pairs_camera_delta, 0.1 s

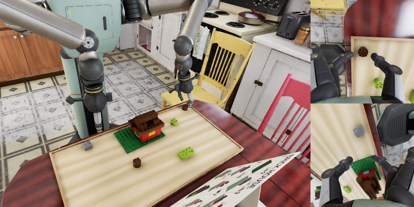R -216 76 761, -6 80 60, -27 -59 76, 47, tips 0 -33 145, 23 103 129, 0 31 146, -23 99 132. L 155 -12 1027, 14 71 69, 52 54 -67, 43, tips 0 31 145, 23 -101 131, 0 -29 147, -23 -103 129. Base. Camera 1411, 7 -80 -60

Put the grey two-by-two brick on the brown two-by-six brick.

R: position x=-37 y=+26 z=+1 rotation rx=+1.1 ry=-13.2 rz=-9.8 grip=+1 thumb thumb_x=+0 thumb_y=+0 thumb_z=+0 index index_x=+0 index_y=-1 index_z=+0 middle middle_x=+0 middle_y=+0 middle_z=+0 ring ring_x=+0 ring_y=+3 ring_z=-3 | L: position x=+0 y=+0 z=+0 thumb thumb_x=+0 thumb_y=+0 thumb_z=+0 index index_x=+0 index_y=-2 index_z=-2 middle middle_x=+0 middle_y=+0 middle_z=+0 ring ring_x=+0 ring_y=+1 ring_z=+1 | base forward=+0 left=+0 turn_left=+0.0
